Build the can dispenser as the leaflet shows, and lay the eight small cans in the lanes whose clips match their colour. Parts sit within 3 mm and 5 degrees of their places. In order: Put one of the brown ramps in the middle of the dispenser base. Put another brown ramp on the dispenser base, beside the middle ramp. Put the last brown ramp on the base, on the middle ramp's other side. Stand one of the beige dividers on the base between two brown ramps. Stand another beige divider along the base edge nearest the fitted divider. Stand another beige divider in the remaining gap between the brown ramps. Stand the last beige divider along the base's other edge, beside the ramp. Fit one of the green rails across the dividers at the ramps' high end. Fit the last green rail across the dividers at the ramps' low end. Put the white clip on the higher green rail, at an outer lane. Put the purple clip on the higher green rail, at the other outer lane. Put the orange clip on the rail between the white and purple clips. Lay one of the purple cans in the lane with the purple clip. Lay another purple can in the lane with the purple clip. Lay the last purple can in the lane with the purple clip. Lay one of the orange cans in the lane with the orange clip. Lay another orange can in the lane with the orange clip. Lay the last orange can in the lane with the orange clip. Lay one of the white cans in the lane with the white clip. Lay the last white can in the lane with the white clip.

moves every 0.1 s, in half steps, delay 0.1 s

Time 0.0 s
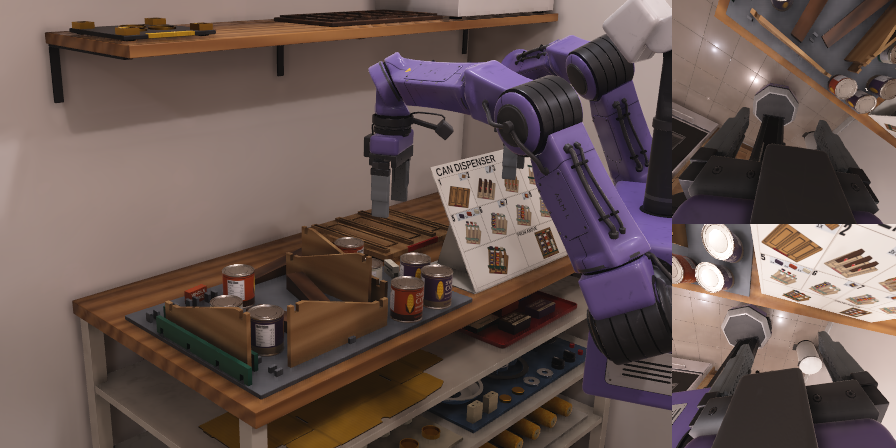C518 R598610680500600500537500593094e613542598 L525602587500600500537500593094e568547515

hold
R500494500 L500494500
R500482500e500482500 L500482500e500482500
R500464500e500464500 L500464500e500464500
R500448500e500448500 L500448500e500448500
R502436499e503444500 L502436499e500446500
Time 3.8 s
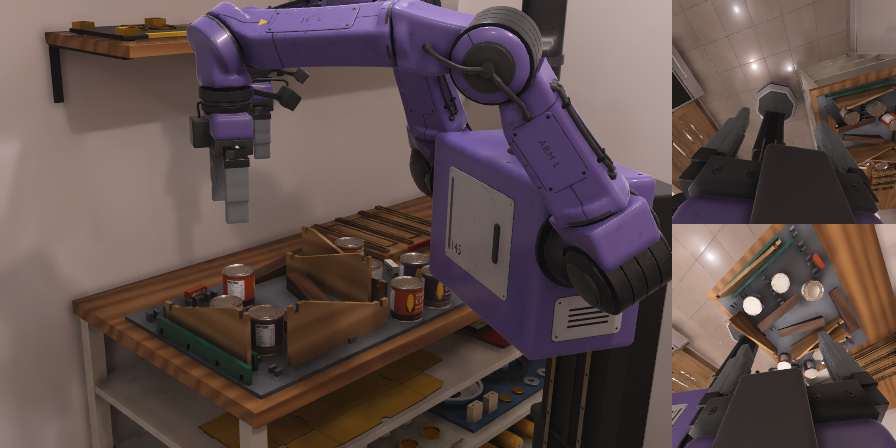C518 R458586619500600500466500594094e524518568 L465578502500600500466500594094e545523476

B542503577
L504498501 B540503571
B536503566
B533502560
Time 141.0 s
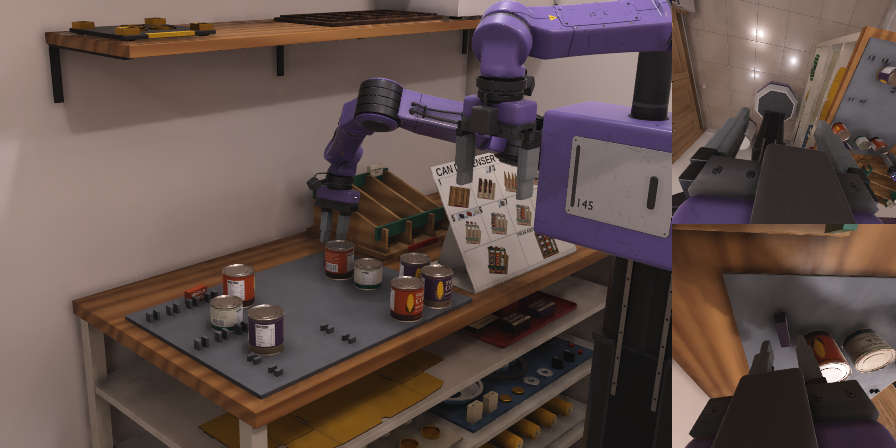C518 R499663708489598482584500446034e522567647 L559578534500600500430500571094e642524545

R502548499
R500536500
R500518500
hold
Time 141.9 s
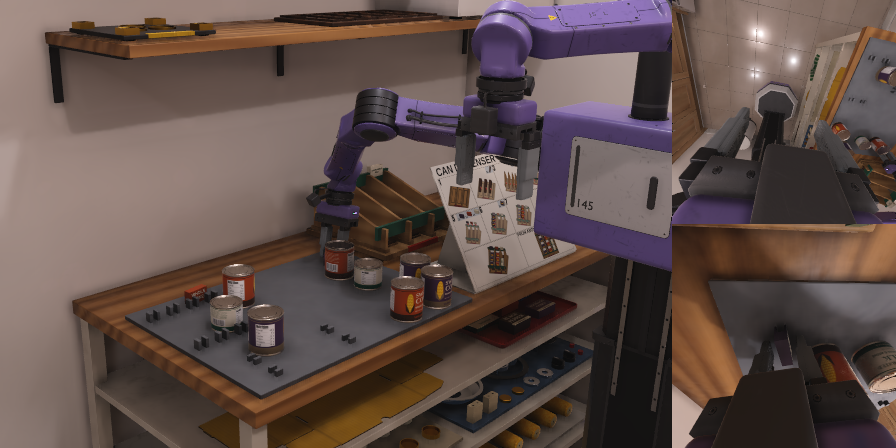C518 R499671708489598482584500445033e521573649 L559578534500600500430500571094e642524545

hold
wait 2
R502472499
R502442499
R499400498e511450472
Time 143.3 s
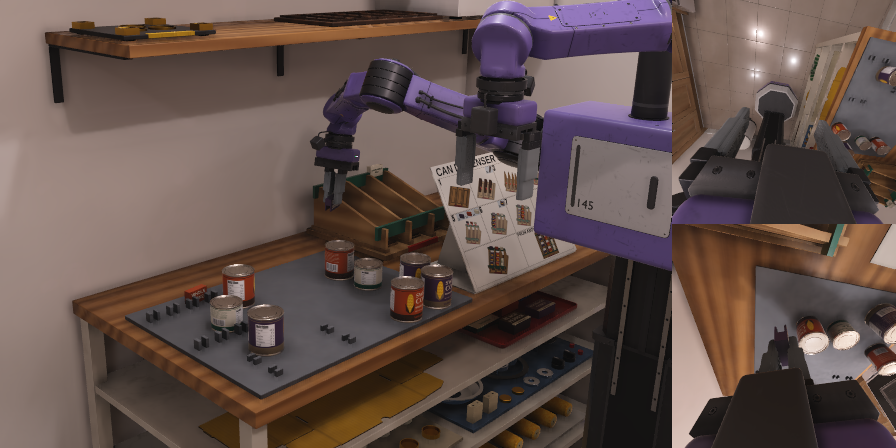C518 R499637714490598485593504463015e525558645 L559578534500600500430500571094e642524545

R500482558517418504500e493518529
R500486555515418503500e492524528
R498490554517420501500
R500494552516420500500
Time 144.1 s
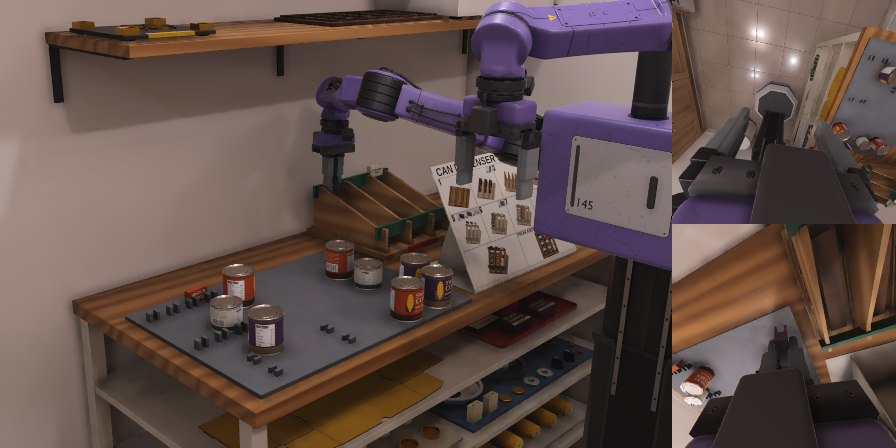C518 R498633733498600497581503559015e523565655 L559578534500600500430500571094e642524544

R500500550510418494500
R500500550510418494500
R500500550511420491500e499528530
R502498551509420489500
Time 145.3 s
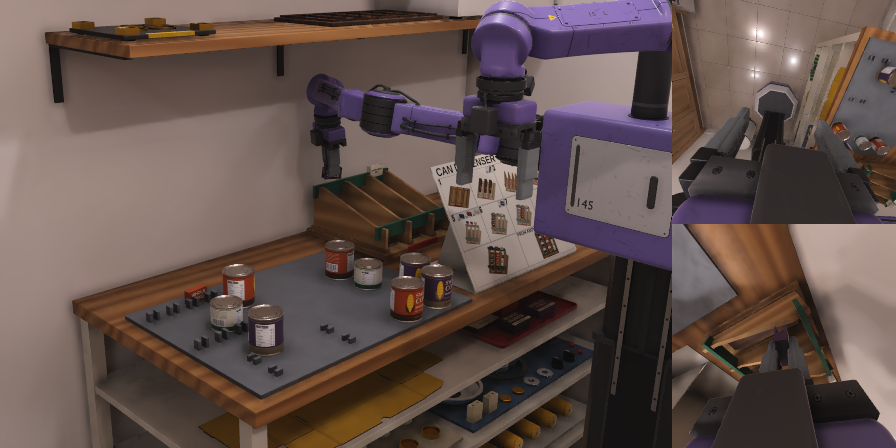C518 R498632762509598516447491585015e526577676 L559578534500600500430500571094e642524544

R497508571
R499520548
R501530526
R500524506
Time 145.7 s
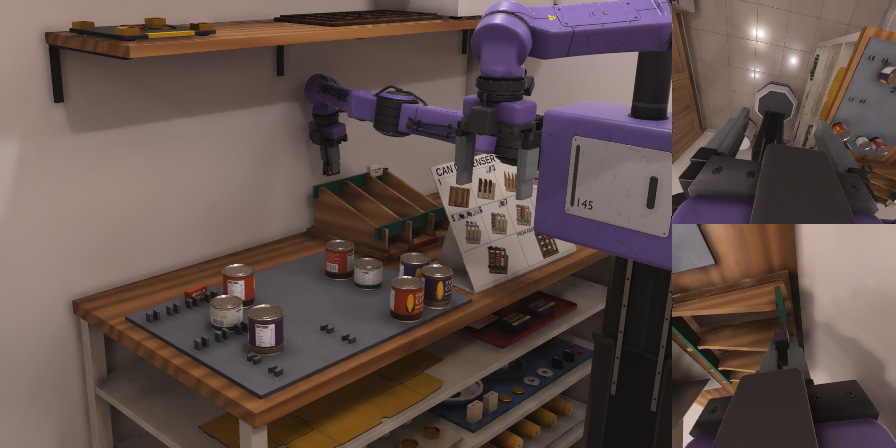C518 R498634774511598519429495570015e534580691 L559578534500600500430500571094e642524544

hold
R499502496
hold
hold
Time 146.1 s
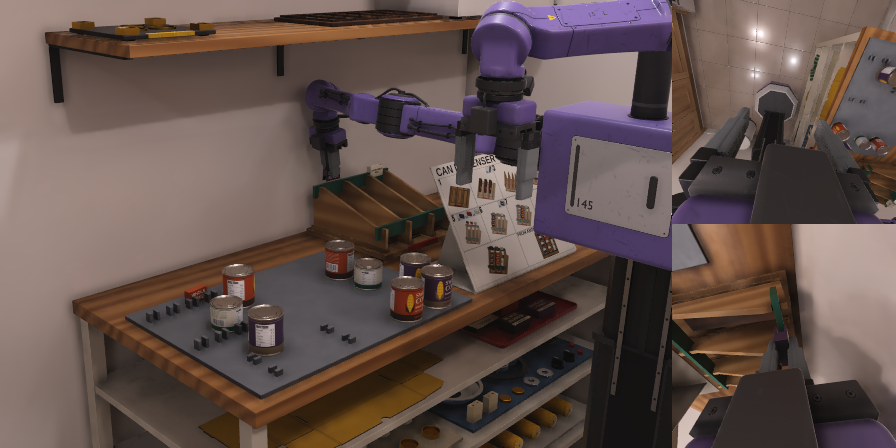C518 R498637775510598519429494570015e535581692 L559578534500600500430500571094e642524544

hold
hold
R500500500
R498502501
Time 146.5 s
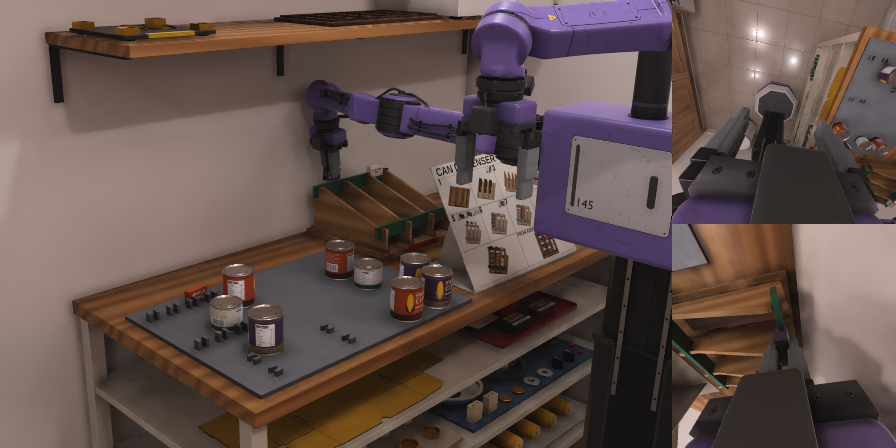C518 R498637775510598519429494570015e535581692 L559578534500600500430500571094e642524545

R500508503
R501514502501498502500
R501520502
R500520500
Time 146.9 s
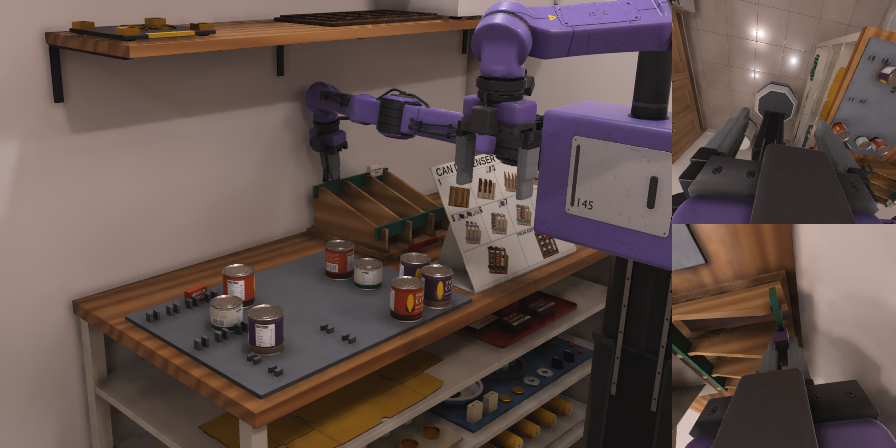C518 R498639775510598519429493570015e535581693 L559578534500600500430500571094e642524545

R499520498500500500500
R502518499
R502512499
hold
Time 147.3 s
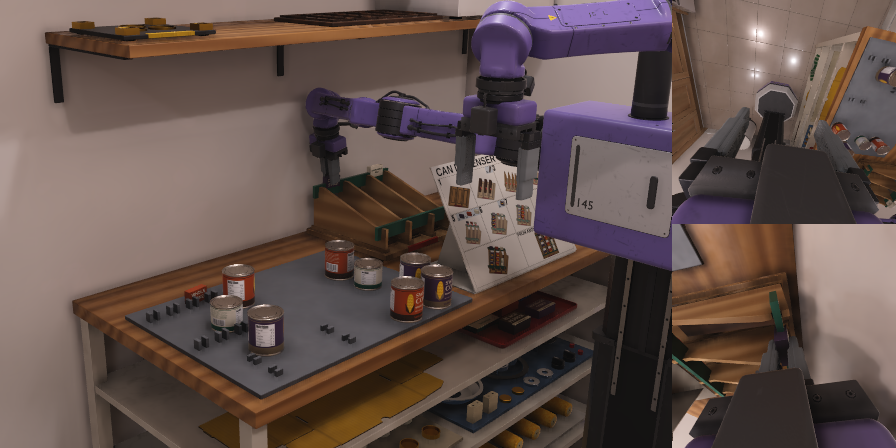C518 R498642775510598520429493570015e535582692 L559578534500600500430500571094e642524545

hold
hold
R498504501500500500511
hold
hold
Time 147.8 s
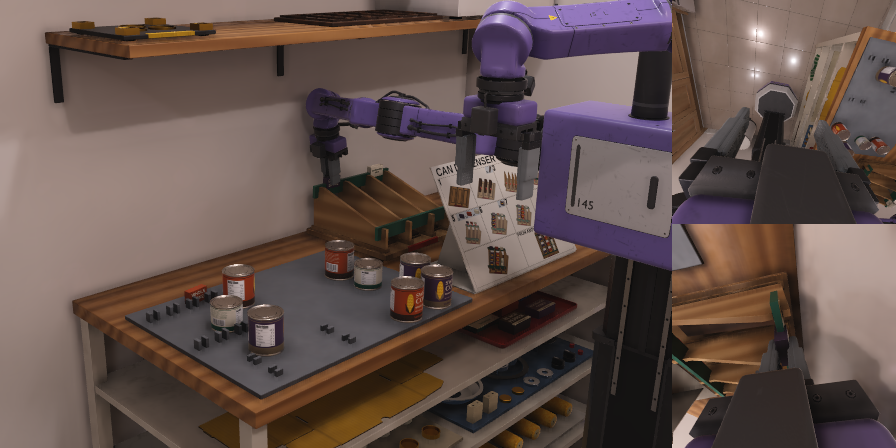C518 R498642775510598520429493570019e535583692 L559578534500600500430500571094e642524545

hold
R502498499
R502496499
R502492499
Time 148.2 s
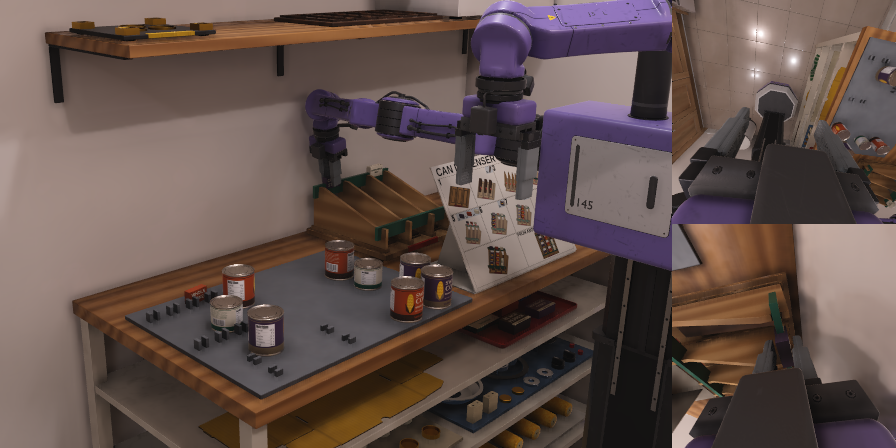C518 R498643775510598520429493570026e535583692 L559578534500600500430500571094e642524545

R500476500
R500456503
R502444496499500498500
R507444481496494498500
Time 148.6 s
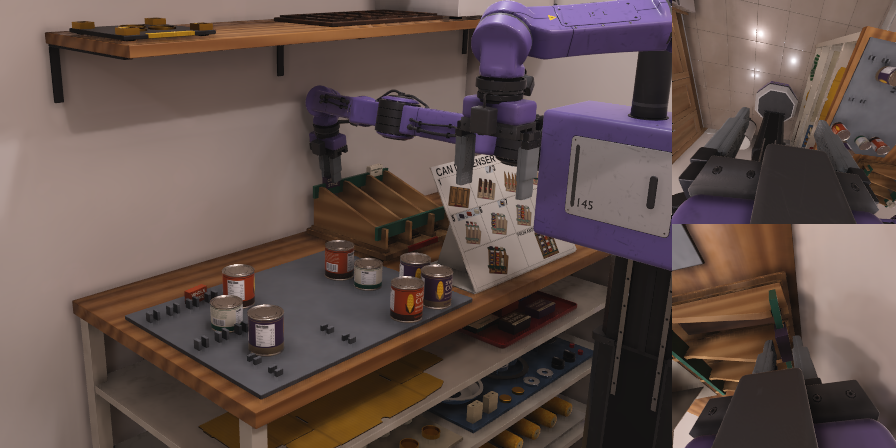C518 R498639775510598520429493570026e535582692 L559578534500600500430500571094e642524545

R517460443492482494500e455482425
R527480406488468489540e437484386
R531496373481452484540e439486363
R531502358476438481538e452484370
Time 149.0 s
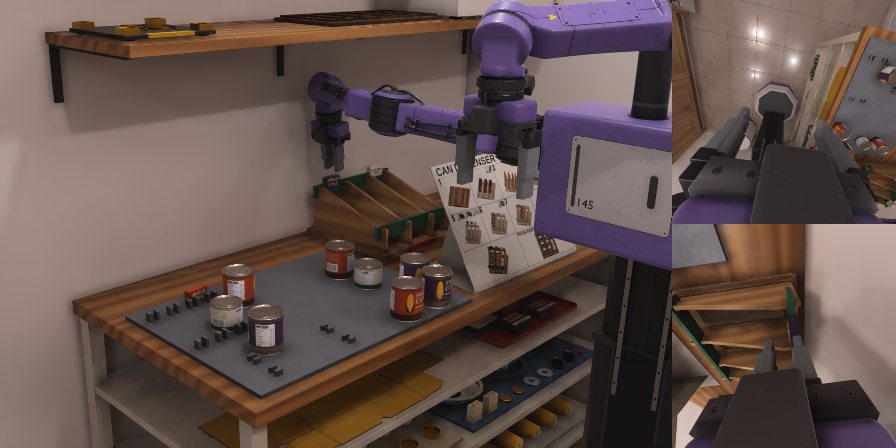C518 R500632768511598517423497564030e529578682 L559578535500600500430500571094e642524545

R525500360469428479500e469486390
R516500368465424480500e482488405
R503500380463424481500
R489502388461426486500
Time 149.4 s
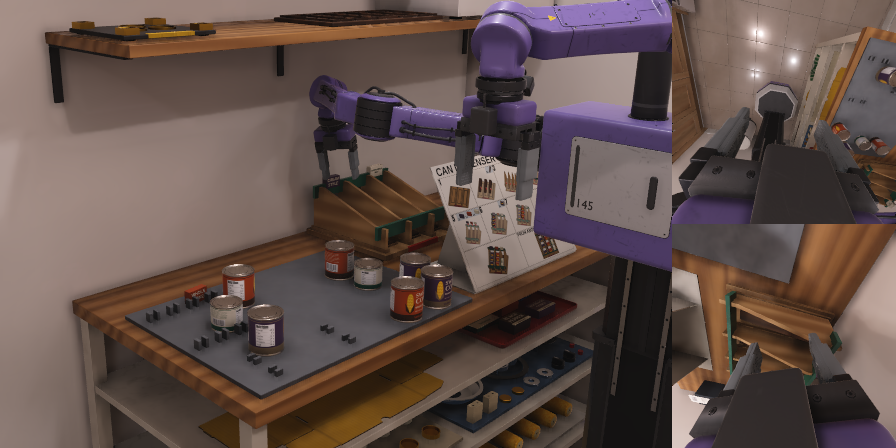C518 R504632744516598507405514528068e522576661 L559578534500600500430500571094e642524545

R475502393461426488500
R463500398461426491500e501478467
R449498399458424494500e503482479
R437498401458426497500e504482492
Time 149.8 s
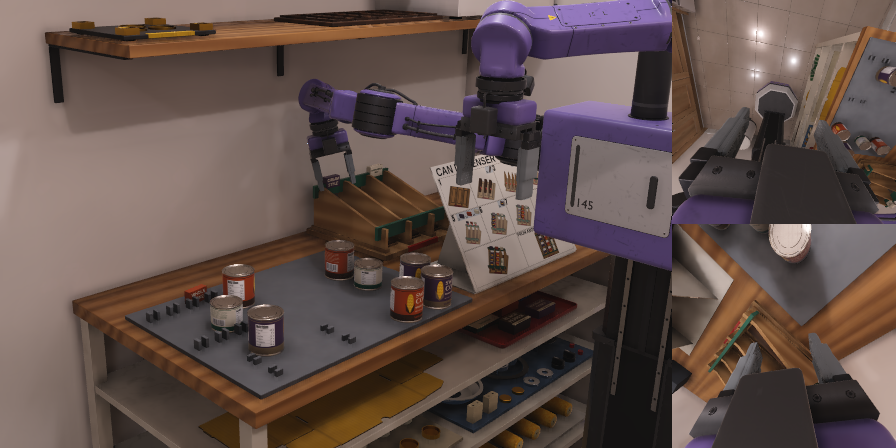C518 R501632725523597494404521480068e521572652 L559578534500600500430500571094e642524545

R419498401457428499500e503482510
R406500402459432501500e504486526
R405504413464444504500e502494540
R414510426471458503500e502508548
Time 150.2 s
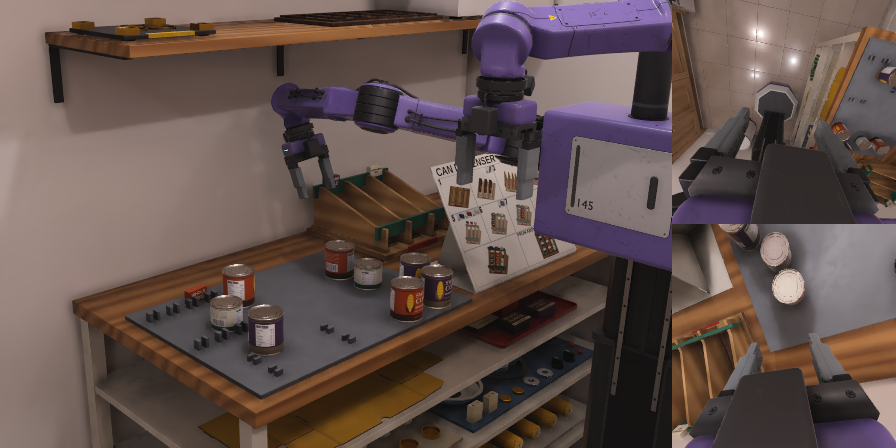C518 R488631708530594482423513437068e522569652 L559578534500600500430500571094e642524545

R439518450480472504500
R460526468487482503500
R481522484
R492512494497496503500
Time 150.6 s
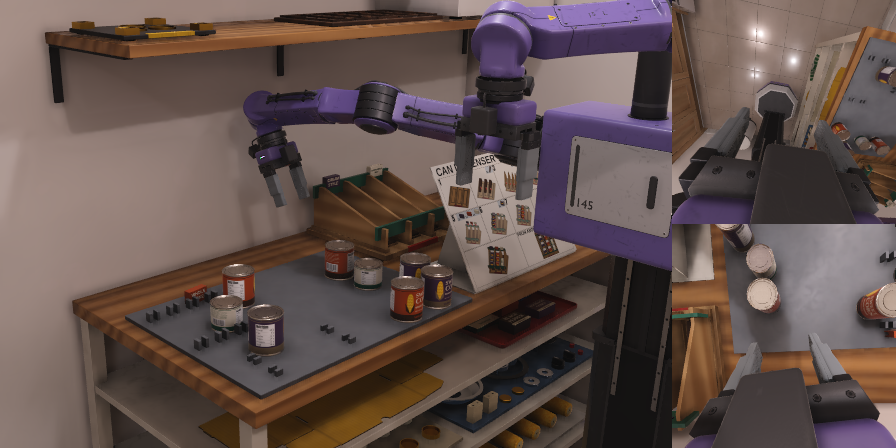C518 R476634698533591476439501421068e522571659 L559578534500600500430500571094e642524545

hold
hold
hold
hold
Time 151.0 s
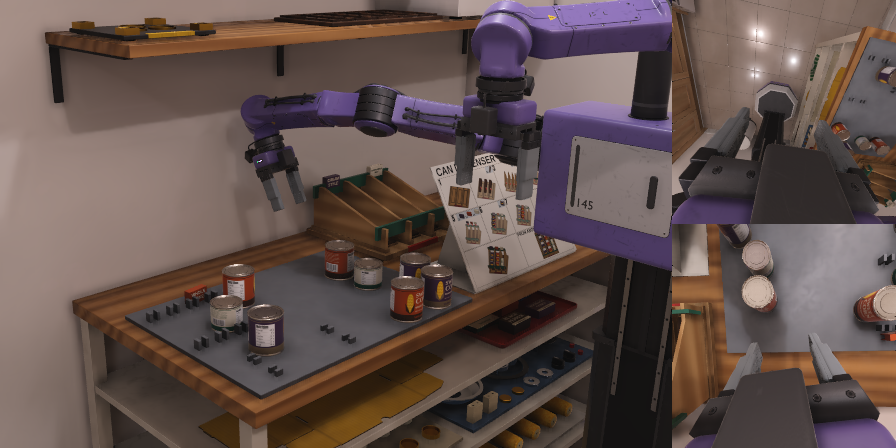C518 R475636697533591475440500420068e522573659 L559578534500600500430500571094e642524545

B506500500
B516500500
B530500500
B542500500
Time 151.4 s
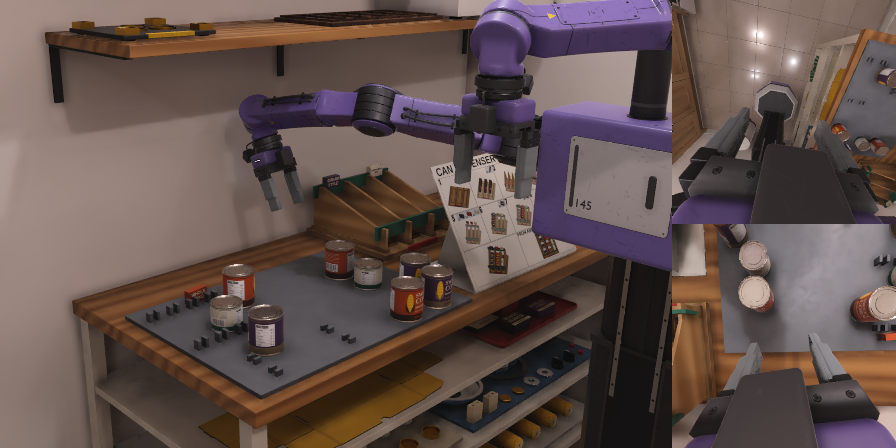C518 R473635695532591475440499420068e520572657 L557578532500600499430500571094e640524543

B553500500
B560500500
B566500500
B568500500
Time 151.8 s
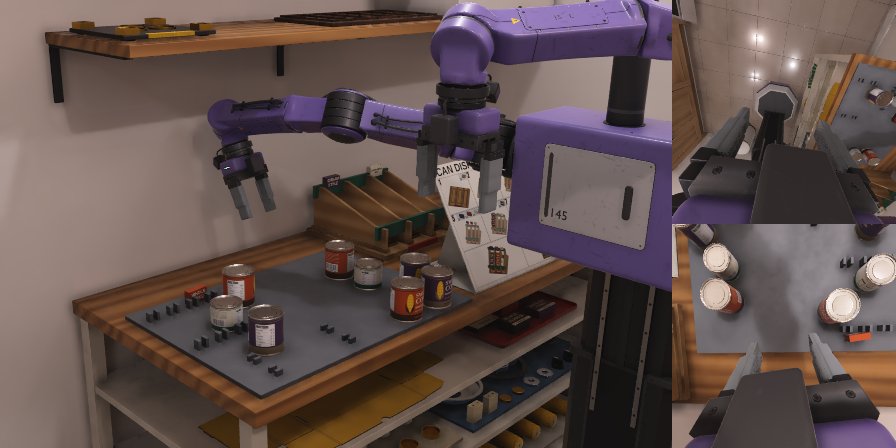C518 R456636678532591475440500420068e506572643 L541578516500600500430500571094e626524529

B568500500
B565500501
B559500501
B550500501
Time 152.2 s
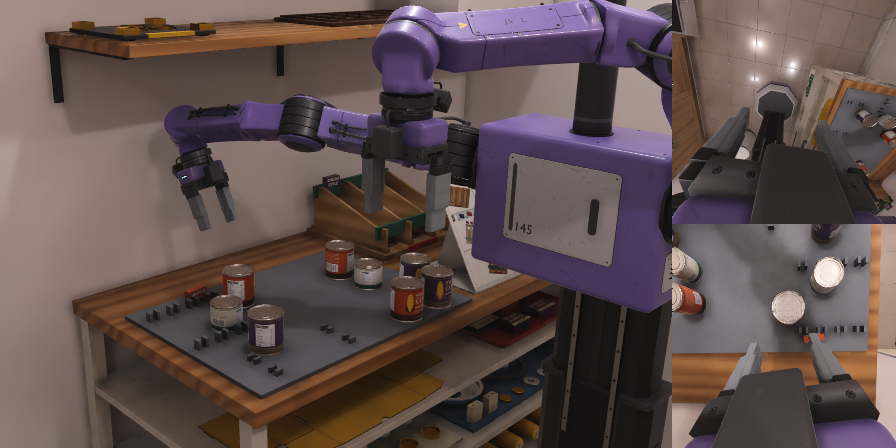C518 R436636659533591476440500420068e487572624 L521578496500600500430500571094e607524509

B539500500
B528500500
B514500500
hold
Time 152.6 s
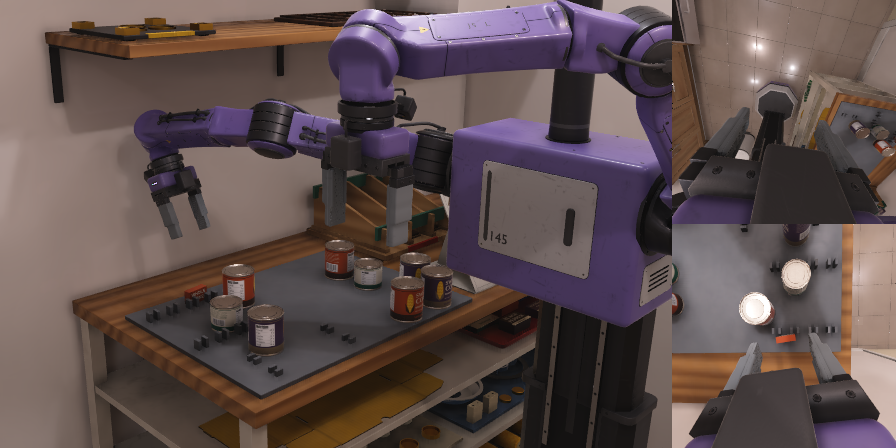C518 R426636648533591476440500420068e474572611 L510579485500600500430500571094e595524497

hold
hold
hold
hold
